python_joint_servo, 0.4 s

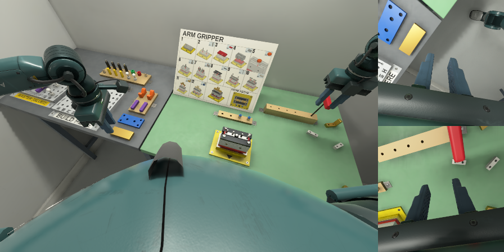R joints 89 79 -97 80 -89 82 28, 425 -545 170, -1 0 -100, -45 -89 0, 37. L joints 90 54 -97 117 -93 84 -26, 399 211 182, 0 0 -100, -100 -1 0, 24. Torso joints 500. Base. Head -6 55. Camera 101 -8 567, 57 -6 -82, -11 -99 0
right.servo_j([1.548, 1.378, -1.694, 1.394, -1.548, 1.432, 0.481])
right.gripper.move(0.037)
left.servo_j([1.577, 0.942, -1.697, 2.050, -1.626, 1.463, -0.454])
left.gripper.move(0.024)
torso.move(0.500)
base.move(0.000, 0.000, 0.000)
head.move(-0.108, 0.958)

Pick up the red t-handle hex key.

right.servo_j([1.524, 1.302, -1.674, 1.131, -1.520, 1.430, 0.259])
left.servo_j([1.577, 0.943, -1.698, 2.050, -1.625, 1.464, -0.455])
head.move(-0.108, 0.957)
